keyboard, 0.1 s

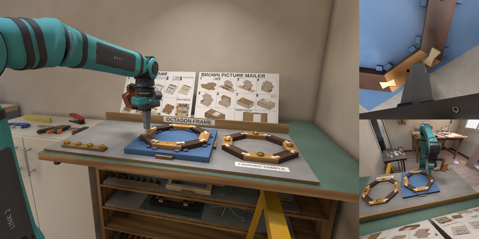R -128 257 846, 0 100 0, -61 0 -79, 0. Base. Camera 338, 0 26 96, 100 -1 0

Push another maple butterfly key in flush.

> a1 f1 s4
